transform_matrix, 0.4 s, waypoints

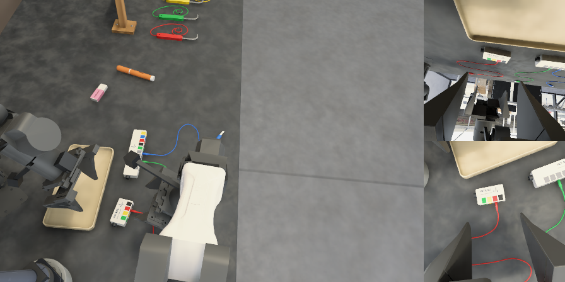R 246 -43 936, -24 45 -86, 89 46 -1, 75. L 177 66 939, 31 -60 -74, 89 46 0, 75. Camera 78 -308 1630, 47 31 -83, 64 -77 7
right matrix: -0.388 0.889 -0.244 0.246 0.767 0.458 0.450 -0.043 0.512 -0.012 -0.859 0.936; gripper: 0.075
left matrix: -0.339 0.888 0.310 0.177 0.654 0.460 -0.601 0.066 -0.676 -0.001 -0.737 0.939; gripper: 0.075

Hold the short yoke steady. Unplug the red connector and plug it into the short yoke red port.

done
